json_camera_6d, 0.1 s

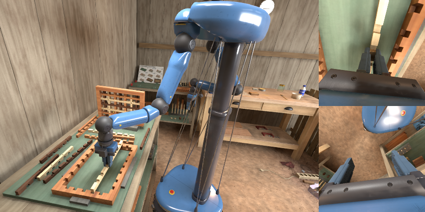R 282 7 1405, -6 92 38, -62 27 -74, 94. L -256 286 783, -5 91 41, 99 11 -11, 13. Base. Camera 1472, 6 -92 -38
{"right": {"position": [0.282, 0.007, 1.405], "rotation": [0.782, 0.282, -0.555, -0.620, 0.268, -0.738], "gripper": 0.094}, "left": {"position": [-0.256, 0.286, 0.783], "rotation": [0.150, -0.398, 0.905, 0.987, 0.110, -0.115], "gripper": 0.013}, "base": [0.000, 0.000, 0.000]}

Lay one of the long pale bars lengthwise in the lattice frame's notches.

{"right": {"position": [0.282, 0.007, 1.405], "rotation": [0.782, 0.283, -0.555, -0.620, 0.268, -0.738], "gripper": 0.094}, "left": {"position": [-0.256, 0.292, 0.785], "rotation": [0.150, -0.399, 0.905, 0.987, 0.111, -0.115], "gripper": 0.000}, "base": [0.000, 0.000, 0.000]}
